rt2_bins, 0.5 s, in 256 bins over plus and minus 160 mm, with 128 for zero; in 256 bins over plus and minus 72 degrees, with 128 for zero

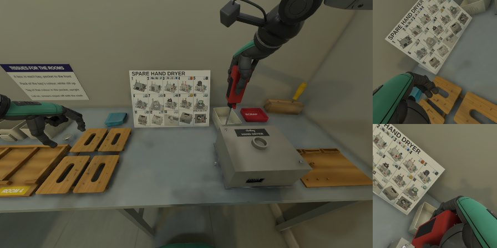R 505 -166 315, 0 0 -100, 100 0 0, 35, tips 16 22 124, 22 72 125, 5 72 125, -13 69 121, -27 67 109. L 423 360 198, 0 -1 -100, -87 49 -1, 64, tips 15 -8 125, 23 -86 126, 6 -87 126, -10 -41 66, -21 -39 60. Base. Camera 142 0 481, 75 -3 -66, -3 -100 1

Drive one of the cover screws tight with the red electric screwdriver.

0 128 128 128 128 128 128 201 128 128 128 128 128 128 128 128 128 128 128 128 128 128 128 128 128 128 128 128 128 86 128 128 128 128 128 128 128 128 128 128 128 128 128 128 128 129 127 128
